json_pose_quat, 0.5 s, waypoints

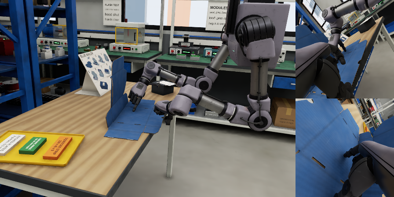R 559 -108 15, 34 1 -94, 8 100 3, 72, tips 14 -13 122, 26 105 125, 5 44 74, -11 40 67, -27 38 59. L 376 84 39, 24 -40 -89, -47 75 -46, 28, tips 16 -16 108, 24 -76 109, 5 -43 75, -11 -40 66, -27 -37 59. Base. Camera 284 1220 498, 14 -94 -30, -99 -16 4
{"right": {"position": [0.559, -0.108, 0.015], "rotation": [0.170, 0.041, 0.984, 0.010], "gripper": 0.072, "thumb": [0.014, -0.013, 0.122], "index": [0.026, 0.105, 0.125], "middle": [0.005, 0.044, 0.074], "ring": [-0.011, 0.040, 0.067], "little": [-0.027, 0.038, 0.059]}, "left": {"position": [0.376, 0.084, 0.039], "rotation": [0.062, -0.269, 0.933, -0.231], "gripper": 0.028, "thumb": [0.016, -0.016, 0.108], "index": [0.024, -0.076, 0.109], "middle": [0.005, -0.043, 0.075], "ring": [-0.011, -0.040, 0.066], "little": [-0.027, -0.037, 0.059]}, "base": [0.000, 0.000, 0.000]}

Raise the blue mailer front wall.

{"right": {"position": [0.556, -0.109, 0.002], "rotation": [0.166, 0.039, 0.985, 0.008], "gripper": 0.069, "thumb": [0.018, -0.010, 0.123], "index": [0.026, 0.105, 0.124], "middle": [0.005, 0.044, 0.075], "ring": [-0.012, 0.040, 0.067]}, "left": {"position": [0.382, 0.085, 0.003], "rotation": [0.070, -0.267, 0.929, -0.247], "index": [0.024, -0.075, 0.110]}}
